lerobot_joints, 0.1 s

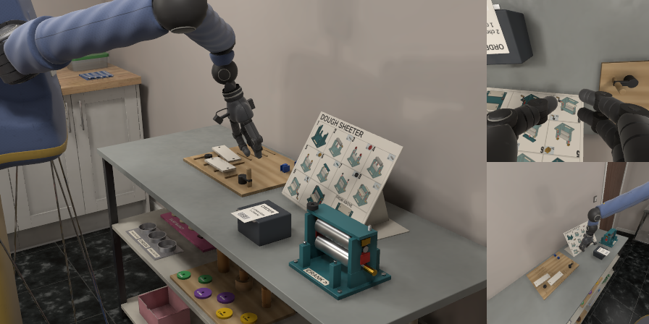R joints 114 48 -122 123 -66 -11 64, 721 -271 192, 31 -2 -95, -13 99 -6, 30, tips 0 -27 176, 15 25 179, -15 26 178. Torso joints 749. Base. Camera 195 -2004 812, 26 90 -34, 96 -28 -3
{"j1.pos": 114.0, "j2.pos": 47.5, "j3.pos": -121.7, "j4.pos": 122.5, "j5.pos": -65.7, "j6.pos": -11.3, "j7.pos": 63.5, "grip.pos": 20, "thumb_x.pos": 0.0, "thumb_y.pos": -26.9, "thumb_z.pos": 176.3, "index_x.pos": 15.2, "index_y.pos": 25.4, "index_z.pos": 178.5, "middle_x.pos": -15.2, "middle_y.pos": 25.9, "middle_z.pos": 178.2, "t1.pos": 748.9, "forward.pos": 0.0, "left.pos": 0.0, "turn_left.pos": 0.0}

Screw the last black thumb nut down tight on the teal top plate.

{"j1.pos": 113.0, "j2.pos": 44.5, "j3.pos": -121.3, "j4.pos": 122.8, "j5.pos": -64.2, "j6.pos": -11.3, "j7.pos": 57.5, "grip.pos": 20, "thumb_x.pos": 0.0, "thumb_y.pos": -26.9, "thumb_z.pos": 176.4, "index_x.pos": 15.2, "index_y.pos": 25.9, "index_z.pos": 178.6, "middle_x.pos": -15.2, "middle_y.pos": 26.3, "middle_z.pos": 177.9, "t1.pos": 749.7, "forward.pos": 0.0, "left.pos": 0.0, "turn_left.pos": 0.0}
